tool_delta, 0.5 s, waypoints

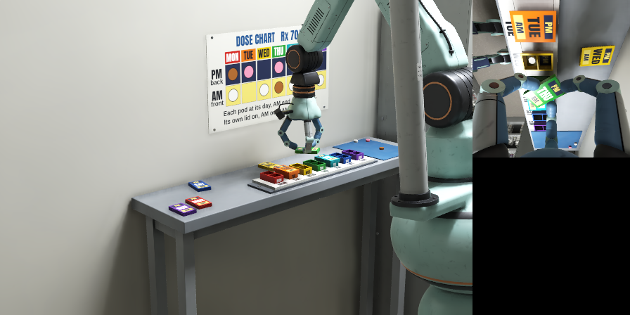R 173 502 1810, 0 100 1, -16 -1 99, 38, tips 0 -28 133, 20 13 132, -25 15 133. Base. Camera 1416, 0 28 96, 100 2 0

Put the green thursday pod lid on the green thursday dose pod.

R477498506500500558485t500504498i499500499m504494497 B500500500
